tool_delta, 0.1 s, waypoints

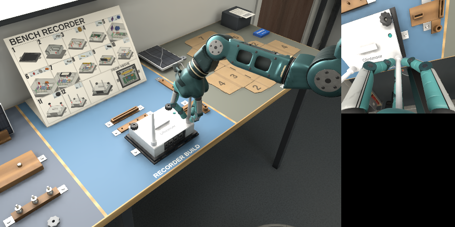R 63 599 695, 1 100 0, 100 -1 -5, 16, tips 0 -16 152, 14 8 152, -14 8 152. Base. Camera 1486, 0 65 76, 100 -1 0

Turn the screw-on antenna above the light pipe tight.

R502500499500500468501i500500501m500500500 B499500500
